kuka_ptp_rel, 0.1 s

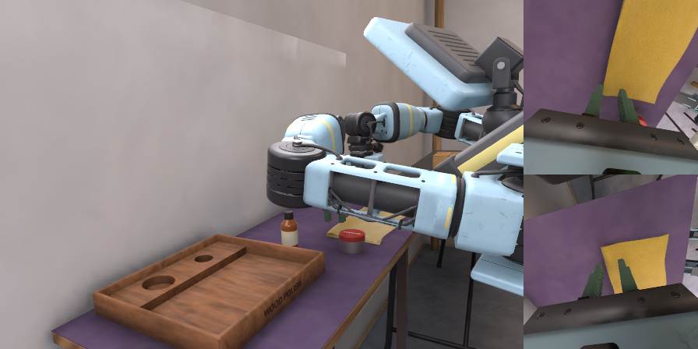R joints 146 37 -98 99 -73 92 -34, 530 -177 44, -5 -1 -100, -100 -8 5, 27. L joints 137 17 -85 92 102 -98 -8, 510 30 44, -6 0 -100, -99 -9 6, 27. Torso joints 221. Base. Camera 51 849 327, 63 -76 -18, -77 -63 -6

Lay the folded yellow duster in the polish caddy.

R: PTP_REL {A1 -0.55, A2 0.17, A3 -0.18, A4 0.05, A5 -0.61, A6 -0.40, A7 -0.70}
L: PTP_REL {A1 -0.35, A2 -0.10, A3 -0.44, A4 0.00, A5 -0.76, A6 0.20, A7 -0.07}
